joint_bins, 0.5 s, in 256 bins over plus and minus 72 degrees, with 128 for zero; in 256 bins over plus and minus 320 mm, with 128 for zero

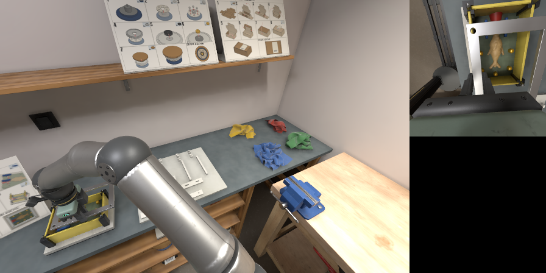R joints -31 45 18 79 -16 58 -37, 494 411 983, 0 0 -100, 100 0 0, 20. Torso joints 578. Base. Camera 12 114 1603, 73 -33 -60, -41 -91 0

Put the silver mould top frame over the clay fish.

121 135 128 116 127 132 133 0 128 128 128 128
